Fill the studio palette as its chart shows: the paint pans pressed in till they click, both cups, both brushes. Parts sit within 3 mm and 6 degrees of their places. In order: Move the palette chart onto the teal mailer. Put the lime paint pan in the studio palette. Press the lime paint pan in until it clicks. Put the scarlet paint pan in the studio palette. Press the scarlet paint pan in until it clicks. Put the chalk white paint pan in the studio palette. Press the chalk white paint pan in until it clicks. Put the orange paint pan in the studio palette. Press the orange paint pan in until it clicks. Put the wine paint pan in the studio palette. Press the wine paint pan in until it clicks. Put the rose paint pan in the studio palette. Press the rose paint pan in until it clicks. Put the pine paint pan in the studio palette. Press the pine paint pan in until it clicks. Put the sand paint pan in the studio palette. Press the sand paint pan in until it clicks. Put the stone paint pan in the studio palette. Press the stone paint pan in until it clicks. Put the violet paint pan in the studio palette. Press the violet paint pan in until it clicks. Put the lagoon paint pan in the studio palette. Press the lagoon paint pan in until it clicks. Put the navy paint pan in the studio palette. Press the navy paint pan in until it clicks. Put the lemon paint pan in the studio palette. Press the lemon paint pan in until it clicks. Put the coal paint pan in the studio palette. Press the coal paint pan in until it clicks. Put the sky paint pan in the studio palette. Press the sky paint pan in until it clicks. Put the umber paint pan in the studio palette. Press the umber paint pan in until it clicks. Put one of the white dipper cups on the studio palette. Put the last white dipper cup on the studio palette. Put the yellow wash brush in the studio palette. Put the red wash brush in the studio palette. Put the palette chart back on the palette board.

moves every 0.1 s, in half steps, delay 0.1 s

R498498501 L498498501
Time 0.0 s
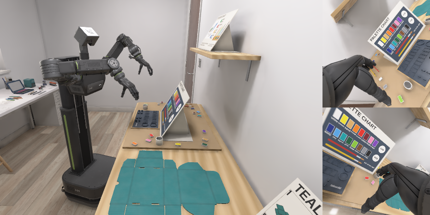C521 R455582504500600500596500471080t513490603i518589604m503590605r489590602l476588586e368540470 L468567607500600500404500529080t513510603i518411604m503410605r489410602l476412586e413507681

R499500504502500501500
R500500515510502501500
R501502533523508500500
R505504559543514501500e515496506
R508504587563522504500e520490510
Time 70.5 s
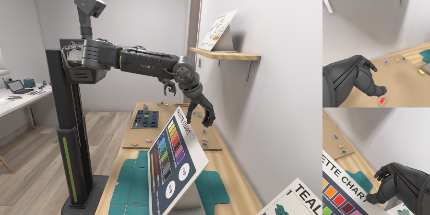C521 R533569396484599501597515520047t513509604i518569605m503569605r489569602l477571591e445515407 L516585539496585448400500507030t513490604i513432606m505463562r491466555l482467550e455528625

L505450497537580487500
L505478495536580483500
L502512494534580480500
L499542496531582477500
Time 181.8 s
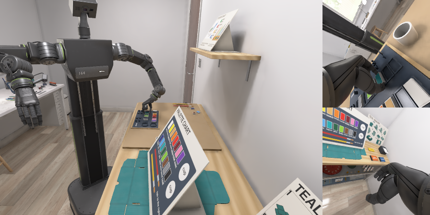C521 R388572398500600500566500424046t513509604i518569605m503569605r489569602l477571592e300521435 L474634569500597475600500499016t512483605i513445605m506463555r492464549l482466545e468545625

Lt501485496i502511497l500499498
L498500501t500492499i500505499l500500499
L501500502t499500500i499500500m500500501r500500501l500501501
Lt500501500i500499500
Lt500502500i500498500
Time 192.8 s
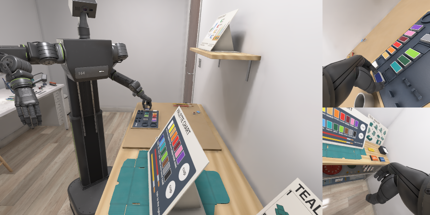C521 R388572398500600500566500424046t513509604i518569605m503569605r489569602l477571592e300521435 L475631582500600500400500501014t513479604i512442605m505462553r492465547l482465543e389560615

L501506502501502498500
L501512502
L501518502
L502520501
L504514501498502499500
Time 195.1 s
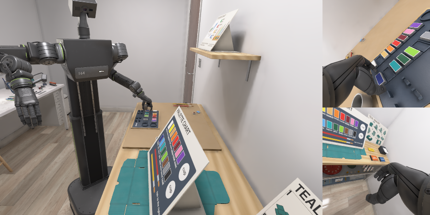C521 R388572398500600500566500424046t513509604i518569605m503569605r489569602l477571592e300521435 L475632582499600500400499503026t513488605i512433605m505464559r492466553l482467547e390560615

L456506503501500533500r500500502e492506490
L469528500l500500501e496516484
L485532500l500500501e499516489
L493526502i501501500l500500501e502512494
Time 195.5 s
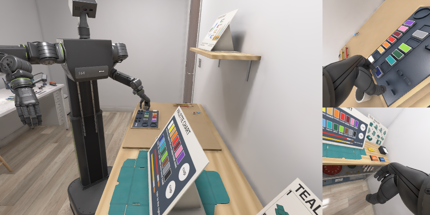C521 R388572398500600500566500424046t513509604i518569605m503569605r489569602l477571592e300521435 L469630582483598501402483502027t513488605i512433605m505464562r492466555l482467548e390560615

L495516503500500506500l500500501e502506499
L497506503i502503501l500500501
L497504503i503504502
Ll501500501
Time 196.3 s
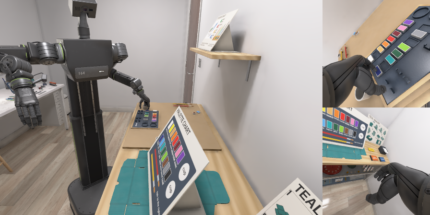C521 R388572398500600500566500424046t513509604i518569605m503569605r489569602l477571592e300521435 L468630582482598501402482503028t513488605i512431606m505464562r492466555l482467550e389561615

L498506501i502507500
L498492501
L502470501499502502500i502507500e500492506
L532434502501510498500i500503499e523490523
L568406502499520496500i499498500e556490544
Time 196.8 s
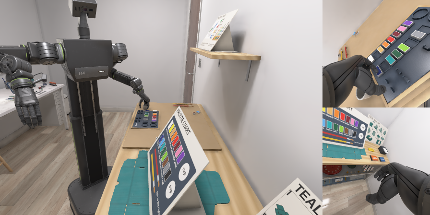C521 R388572398500600500566500424046t513509604i518569605m503569605r489569602l477571592e300521435 L468628582481598501402481503025t513488605i514437606m505464562r492466555l482467550e389560615

L604394499500528494500i499496500e599496564
L627396491498532491500i499496500e621524549
L638400479498532491500e640540535
L641402467497532489500e657536525
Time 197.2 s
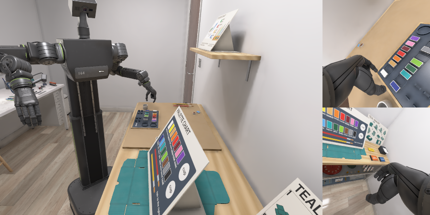C521 R388572398500600500566500424046t513509604i518569605m503569605r489569602l477571592e300521435 L484612582484599503403484517026t513488605i513434605m505464562r492466555l482467550e401560623

L638402450497532489500
L633404436497532489500
L624406417497532489500e687472515
L611408401497532489500e687452507
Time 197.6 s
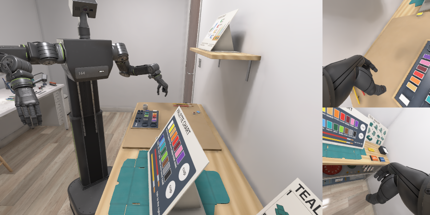C521 R388572398500600500566500424046t513509604i518569605m503569605r489569602l477571592e300521435 L506597574490599504407489534027t513488605i513433605m505464562r492466555l482467550e427564627

L597412385494532490500e681444490
L582416373494534490500e669446473
L565424366494532490500e653444460
L550432368494530490500e637440454
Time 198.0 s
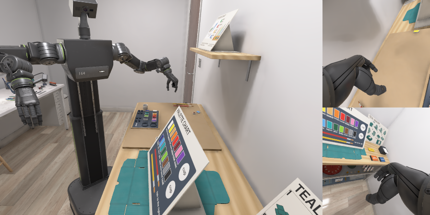C521 R388572398500600500566500424046t513509604i518569605m503569605r489569602l477571592e300521435 L521584556495600503414494550027t513488605i513433605m505464562r492466555l482467550e456557626

L534444383494524492500e611440455
L522456404495518495500e587444461
L510472439495512497500e552460477
L504486470497506497500e526478486
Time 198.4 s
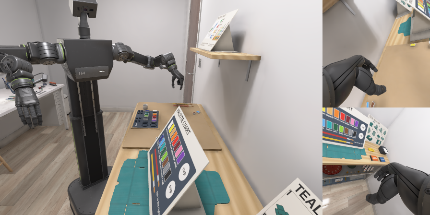C521 R388572398500600500566500424046t513509604i518569605m503569605r489569602l477571592e300521435 L527575537499600501421499561027t513488605i513433605m505464562r492466555l482467550e476547619

L501496490e507496496
Le502500499
hold
hold
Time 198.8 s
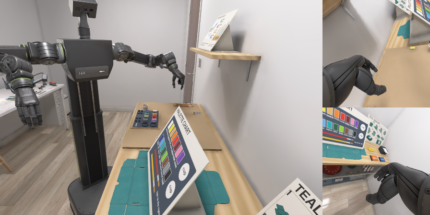C521 R388572398500600500566500424046t513509604i518569605m503569605r489569602l477571592e300521435 L528574535500600500422500563027t513488605i513433605m505464562r492466555l482467550e479544617

B499501501
B495505510
B488513527
B479522545
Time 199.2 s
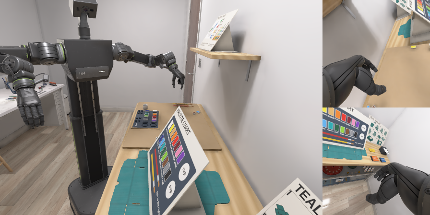C521 R391573399500600501567500426046t513509604i518569605m503569605r489569602l477571592e301521436 L528574538500600501421500561027t513488605i513433605m505464562r492466555l482467550e479545619

B472529557
B470531561
B472529558
B477523547
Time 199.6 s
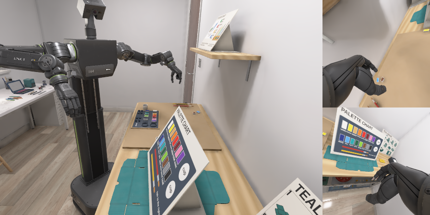C521 R416572421500600500578500438046t513509604i518569605m503569605r489569602l477571592e319521440 L528574581500600500412500547027t513488605i513433605m505464562r492466555l482467550e466545648

B485515531
B493507515
B495509515
B491518530
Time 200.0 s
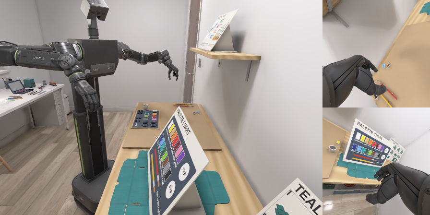C521 R425572432500600500583500444046t513509604i518569605m503569605r489569602l477571592e330521444 L524574600500600500408500540027t513488605i513433605m505464562r492466555l482467550e457544666

B485529548
B481535559
B479537562
B480534557
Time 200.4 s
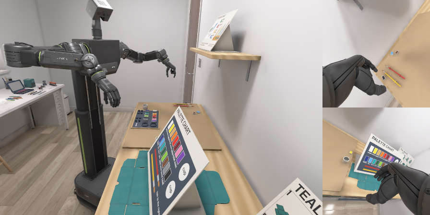C521 R446572453500600500590500457046t513509604i518569605m503569605r489569602l477571592e347521451 L520574634500600500404500527027t513488605i513433605m505464562r492466555l482467550e445545687

B485527545
B491516527
hold
hold
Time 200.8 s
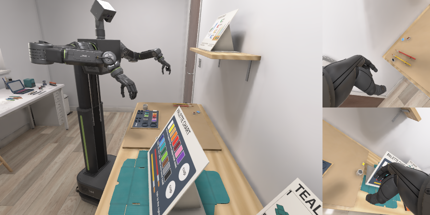C521 R459572473500600499594500467046t513509604i518569605m503569605r489569602l477571592e364521461 L512574661500600500401500516027t513488605i513433605m505464562r492466555l482467550e430544707

hold
hold
hold
hold
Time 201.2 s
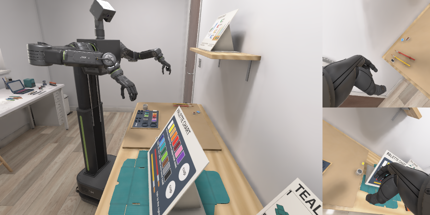C521 R459573471500600500594500467046t513509604i518569605m503569605r489569602l477571592e364521461 L513574659500600500401500516027t513488605i513433605m505464562r492466555l482467550e430544707

hold
hold
hold
hold
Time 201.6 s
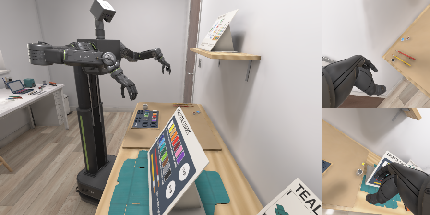C521 R459572472500600500594500467046t513509604i518569605m503569605r489569602l477571592e364521461 L513574660500600500401500516027t513488605i513433605m505464562r492466555l482467550e430545707

hold
hold
R498500501 L498502501
R498510499e502510501 L498508499e502508501
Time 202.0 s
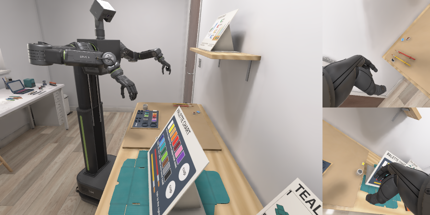C521 R459572472500600500594500467046t513509604i518569605m503569605r489569602l477571592e364521461 L513574660500600500401500516027t513488605i513433605m505464562r492466555l482467550e430545707

R498522499e502522501 L498522499e502522501
R498538499e500540500 L498536499e502538501
R498550501e500552500 L498552501e500552500
R498564501e502560501 L498564501e498560499
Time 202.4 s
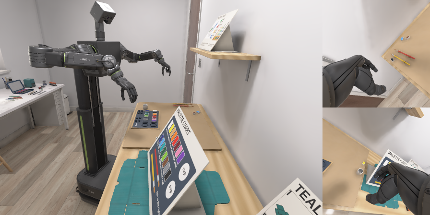C521 R459576472500600500594500467046t513509604i518569605m503569605r489569602l477571592e364524461 L513578660500600500401500516027t513488605i513433605m505464562r492466555l482467550e430547707

R498570501e502560499 L498570501e498562499
R498566499e502560501 L498566499e500562500
R498566499e502560501 L498564499e500562500
R498562499e502562501 L498560499e500562500
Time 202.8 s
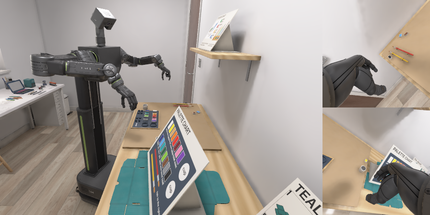C521 R459587472500600500594500467046t513509604i518569605m503569605r489569602l477571592e364533461 L513589660500600500401500516027t513488605i513433605m505464562r492466555l482467550e429557707

R498560501e502560501 L498560501e500560500
R498558501e500560500 L498558501e500558500
R498556501e500558500 L498558501e500558500
R498556501e500558500 L498556501e502558501
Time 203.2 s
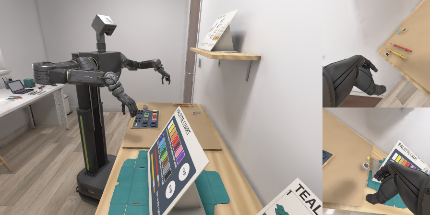C521 R459597472500600500594500467046t513509604i518569605m503569605r489569602l477571592e364542461 L513598660500600500401500516027t513488605i513433605m505464562r492466555l482467550e429566707

R498556499e500558500 L498556499e502558501
R498560499e502560501 L498558499e502560501
R498562499e502562501 L498560499e502562501
R498560501e502564501 L498560501e500562500
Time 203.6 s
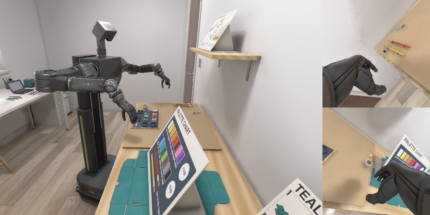C521 R459606472500600500594500467046t513509604i518569605m503569605r489569602l477571592e364552461 L513607660500600500401500516027t513488605i513433605m505464562r492466555l482467550e429575707

R498554501e500562500 L498554501e502560501
R498542501e500556500 L498544501e504554501
R498528499e500538500 L498528499e504538499
Re500520500
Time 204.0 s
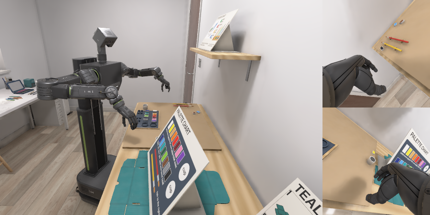C521 R459614472500600500594500467046t513509604i518569605m503569605r489569602l477571592e364561461 L512616660500600500401500516027t513488605i513433605m505464562r492466555l482467550e429585708

hold
R498502501
hold
hold
hold
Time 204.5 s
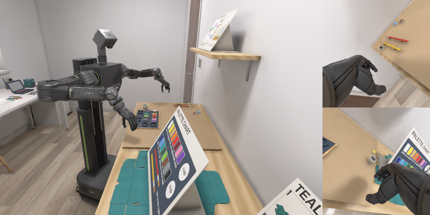C521 R459615472500600500594500467046t513509604i518569605m503569605r489569602l477571592e364564461 L512617660500600500401500516027t513488605i513433605m505464562r492466555l482467550e430588707

hold
Rt500498501i499503501m500496499r500499500
Rt500492501i498510501m500485491r500487496l501494500
Rt500485500i496516500m501474477r501473483l503475495
Rt500483498i496516498m501474465r502468464l505464478
Rm502484471r502479462l505471462
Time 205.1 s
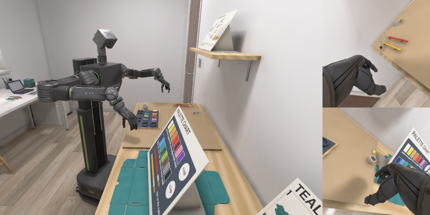C521 R459615472500600500594500467052t512501606i516579606m503552595r490554597l478561591e364564461 L513617660500600500401500516027t513488605i513433605m505464562r492466555l482467550e430588707

Rm501494484r501492475l502487468
Rm500498494l500499481
Rm500500495
R504498499t500502501i500498501r500500496l500500497
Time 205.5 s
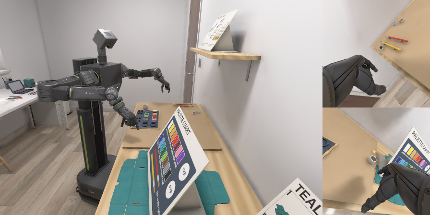C521 R459615472500600500594500467060t512490603i513589604m505536566r492533559l482532553e364564461 L513617660500600500401500516027t513488605i513433605m505464562r492466555l482467550e430588707

R538490496496494501500t500508501i500492501
R579484492489488503500t500511501i500489501
R623482489484484504500t500511501i500488501 L499500502
R653486487482482506500i500492499
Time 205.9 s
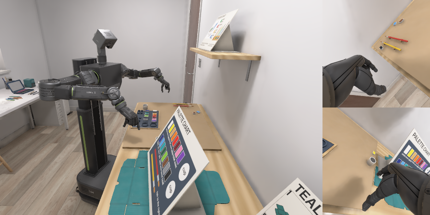C521 R463614471499600498595500469051t512495604i513581606m505537562r492533556l482533550e369561460 L512617660500600500401500516027t513488605i513433605m505464562r492466555l482467550e430588707

R671494488482482504500t500505499i500492499
R677500488481482501500t500504498i500497499e680464540
R679510488482482499500t500504499e678484554
R677518488482484499500t500503500i500493500r500501499l500500499e674500569
